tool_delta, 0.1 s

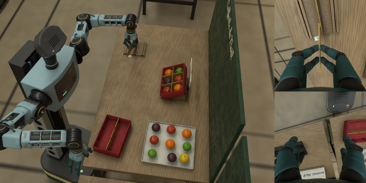R -254 1343 627, 0 100 0, 38 0 92, 112, tips 19 -66 131, 19 66 131, -19 66 131, -19 -66 131. L -27 1458 1538, 0 100 1, 93 0 -36, 0, tips 19 5 130, 19 -8 131, -19 -8 130, -19 6 130. Base. Camera 1581, 1 79 62, 100 -1 0

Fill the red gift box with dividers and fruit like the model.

R500500500500500500500i500500500m500500500 L442541500499499516500t500488493i500519490m500518490r500484492 B500500500
